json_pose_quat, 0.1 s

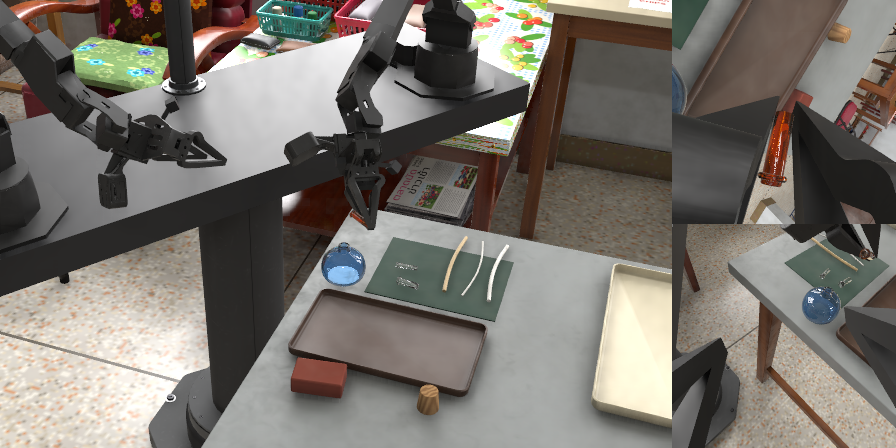R 295 -212 207, 22 81 -54, 94 -2 34, 66. L 462 -41 126, 67 -34 -66, 58 -30 76, 9. Camera 1328 -737 860, -67 49 -55, 58 81 2
{"right": {"position": [0.295, -0.212, 0.207], "rotation": [0.205, -0.569, -0.669, -0.432], "gripper": 0.066}, "left": {"position": [0.462, -0.041, 0.126], "rotation": [0.353, 0.777, 0.474, 0.218], "gripper": 0.009}}

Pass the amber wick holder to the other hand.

{"right": {"position": [0.297, -0.212, 0.206], "rotation": [0.204, -0.568, -0.671, -0.431]}, "left": {"position": [0.463, -0.055, 0.128], "rotation": [0.385, 0.756, 0.502, 0.169], "gripper": 0.004}}
